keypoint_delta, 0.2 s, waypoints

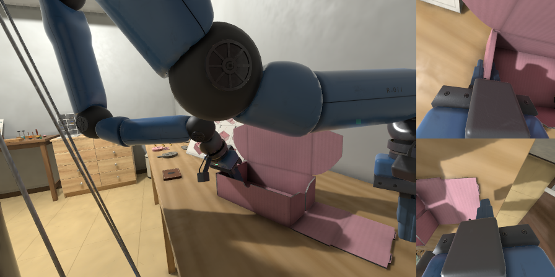R 318 229 278, 0 100 0, 73 0 -68, 0. L 72 239 557, 42 82 38, 67 0 -74, 14. Base. Camera 264, -1 18 98, 100 7 0

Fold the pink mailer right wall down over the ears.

R500517499501500501501500500 L499505500500497506505497499
